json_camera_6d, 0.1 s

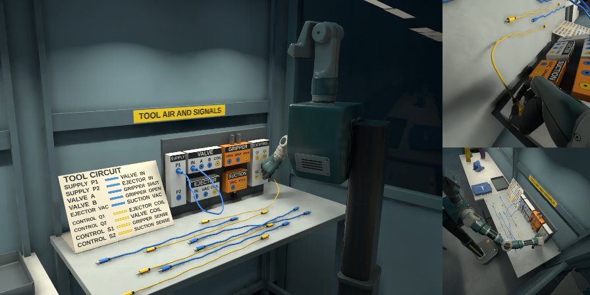R 249 160 1930, -17 63 76, -72 45 -53, 3, tips 18 34 106, 19 58 108, 7 45 62, -10 43 56, -22 42 51. Base. Camera 661, 1 -98 -21
{"arm": {"position": [0.249, 0.160, 1.930], "rotation": [0.673, 0.636, -0.377, -0.720, 0.449, -0.529], "gripper": 0.003, "thumb": [0.018, 0.034, 0.106], "index": [0.019, 0.058, 0.108], "middle": [0.007, 0.045, 0.062], "ring": [-0.010, 0.043, 0.056], "little": [-0.022, 0.042, 0.051]}, "base": [0.000, 0.000, 0.000]}

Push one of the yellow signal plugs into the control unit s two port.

{"arm": {"position": [0.246, 0.158, 1.932], "rotation": [0.657, 0.680, -0.325, -0.724, 0.449, -0.523], "gripper": 0.000, "thumb": [0.020, 0.054, 0.094], "index": [0.022, 0.039, 0.095], "middle": [0.007, 0.045, 0.063], "ring": [-0.010, 0.043, 0.056], "little": [-0.022, 0.042, 0.050]}, "base": [0.000, 0.000, 0.000]}
